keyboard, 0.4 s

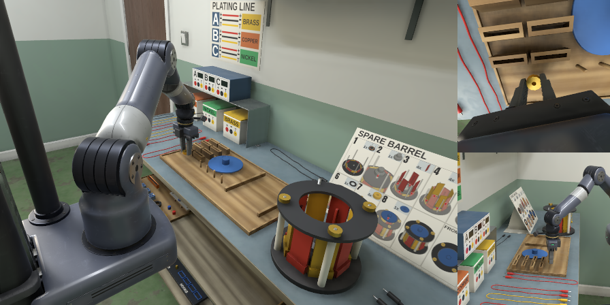R -164 556 1115, 0 100 0, 75 0 -66, 27. Base. Camera 605, 2 45 89, 100 -4 0

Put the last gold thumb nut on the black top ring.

> d58 r49 s56 q18 x26
